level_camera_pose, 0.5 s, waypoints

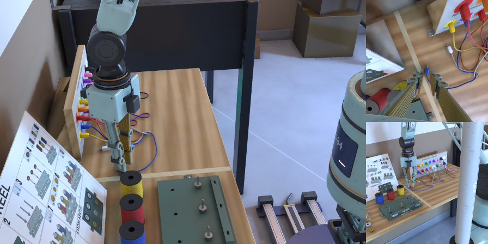R -177 721 901, 0 100 0, 38 0 92, 22. Base. Camera 766, -1 56 83, 100 2 0
R456680475500600500538500592022 B500500500

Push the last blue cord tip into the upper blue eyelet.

R456685475500600500538500592022
